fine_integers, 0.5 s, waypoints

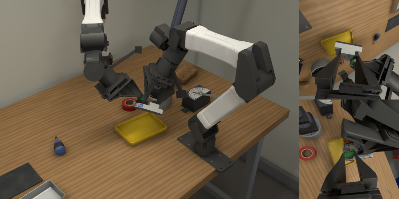R 162 84 155, -37 45 -81, 19 89 41, 30. L 156 146 152, 38 -30 -88, 79 -40 47, 44. Camera 747 864 812, -52 -64 -57, -78 63 0
16199,8393,15525,-1416,-26440,-6247,2979,15604,14567,15180,22840,13662,2376,4383

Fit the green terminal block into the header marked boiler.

16240,8391,15532,-1452,-26425,-6230,4479,15623,14672,15085,22980,13595,2347,3382
